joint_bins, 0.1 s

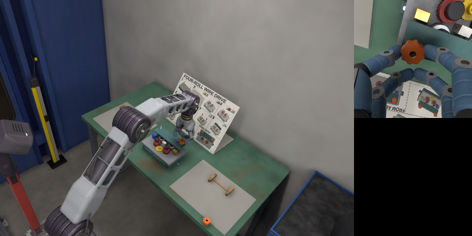R joints -5 43 67 1 70 -104, 975 66 118, 0 1 -100, -33 94 1, 26, tips 19 -21 147, 18 21 147, -18 7 142, -18 -6 142. Torso joints 378. Base. Camera 132 -569 1156, 59 48 -65, 69 -72 9

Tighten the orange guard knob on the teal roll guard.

129 127 130 127 126 170 23 128 127 128 128 130 129 128 129 128 128 127 128 128 128 128 128
